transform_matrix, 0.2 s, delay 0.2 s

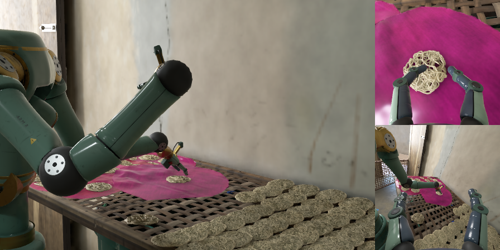R 379 -75 1169, -18 98 -7, 91 20 36, 83, tips 0 -50 96, 0 49 97. L 419 482 811, 45 55 -70, 67 -73 -14, 30, tips 0 20 96, 0 -20 97. Camera 438 -1083 1240, 0 99 -17, 100 0 2
right matrix: -0.367 0.912 -0.183 0.379 -0.002 0.196 0.981 -0.075 0.930 0.361 -0.070 1.169; gripper: 0.083; thumb: 0.000 -0.050 0.096; index: 0.000 0.049 0.097
left matrix: 0.588 0.669 0.455 0.419 0.406 -0.730 0.550 0.482 0.700 -0.139 -0.701 0.811; gripper: 0.030; thumb: 0.000 0.020 0.096; index: 0.000 -0.020 0.097

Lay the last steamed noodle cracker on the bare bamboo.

right matrix: -0.368 0.911 -0.183 0.379 -0.003 0.196 0.981 -0.074 0.930 0.362 -0.070 1.169
left matrix: 0.588 0.669 0.455 0.423 0.406 -0.730 0.549 0.484 0.700 -0.138 -0.701 0.781; gripper: 0.029; index: 0.000 -0.020 0.096
